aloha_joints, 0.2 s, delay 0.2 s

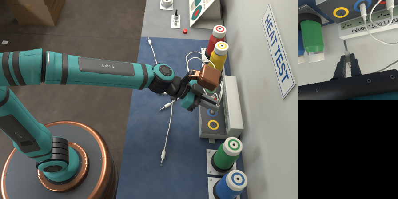R joints -21 -6 119 -87 28 96, 739 153 177, 92 -14 -37, 13 99 -6, 12. Camera 581 -338 906, -9 55 -83, 99 15 -1
[-0.371, -0.104, 2.079, -1.524, 0.482, 1.668, 0.11]

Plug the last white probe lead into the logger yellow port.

[-0.338, -0.045, 2.146, -1.756, 0.418, 1.959, 0.00]
